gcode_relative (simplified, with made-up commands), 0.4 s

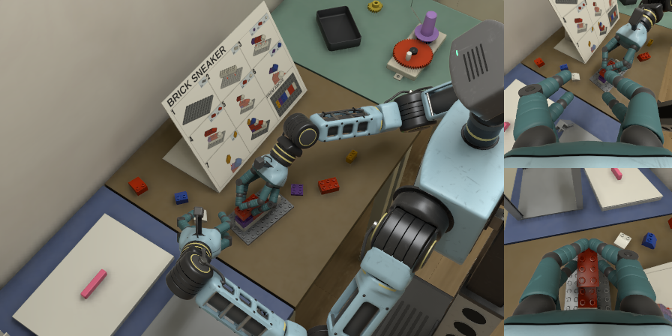R 459 197 93, 17 79 -59, 98 -21 0, 0, tips 19 -5 131, 19 8 131, -19 22 131, -19 -23 131. L 457 338 209, 41 -71 -57, -86 -50 1, 44, tips 19 30 131, 19 -30 131, -19 -31 131, -19 30 131. Base. Camera -39 832 1446, 34 -45 -83, -82 -58 -2

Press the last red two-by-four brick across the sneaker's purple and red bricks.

T1 G91 G1 X-0.5 Y-0.2 Z-5.2 A0.3 B-0.5 C-0.1 S0.0
T1 M100 (thumb) 0.0 -1.1 -1.1
T1 M100 (index) 0.0 1.2 -0.4
T2 G91 G1 X0.0 Y0.0 Z0.0 A0.0 B0.0 C0.0 S44.5
